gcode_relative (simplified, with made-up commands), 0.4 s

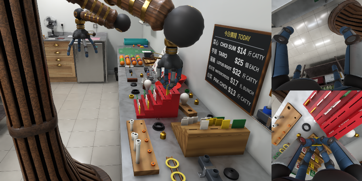R 549 -268 223, 1 0 -100, 93 -36 1, 5, tips 0 -13 178, 12 -1 177, -1 12 178, -12 1 178. L 299 503 278, 0 0 -100, 0 -100 0, 195, tips 0 110 179, 110 0 179, 0 -110 179, -110 0 179. Base. Camera -86 -1006 602, 46 79 -39, 87 -50 2

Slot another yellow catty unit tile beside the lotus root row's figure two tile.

T1 G91 G1 X-11.5 Y56.0 Z-10.6 A0.1 B-0.3 C32.0 S0.0
T1 M100 (index) 0.1 1.1 0.8
T1 M100 (ring) 0.0 -1.2 0.0
